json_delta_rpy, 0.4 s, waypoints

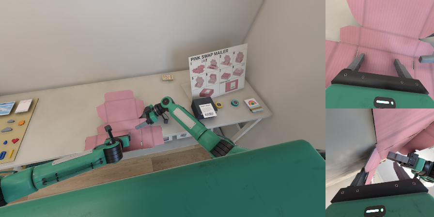R 543 48 843, -13 91 -40, -95 0 31, 80. L 486 152 818, 68 0 -73, 1 -100 0, 90. Base. Head -12 55. Camera 124 -14 1548, 56 -12 -82, -21 -98 0

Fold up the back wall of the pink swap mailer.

{"right": {"position": {"x": 0.0, "y": 0.8, "z": 0.0}, "grip": 0.37}, "left": {"position": {"x": -2.3, "y": -0.6, "z": -7.2}, "rotation": {"roll": -0.3, "pitch": 1.1, "yaw": -0.1}}, "base": {"forward": 0.1, "left": -0.1, "turn_left": 0.0}}
